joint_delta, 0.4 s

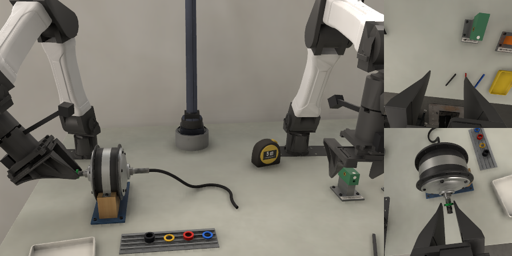R joints -19 11 116 68 58 62, 317 -255 80, -4 58 -81, 100 8 0, 25. L joints 0 25 77 79 88 -1, 397 296 111, -1 -3 -100, 2 100 -3, 75. Camera 1006 -24 438, -93 2 -36, 3 100 0

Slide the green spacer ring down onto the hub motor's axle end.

R499505494504500493496
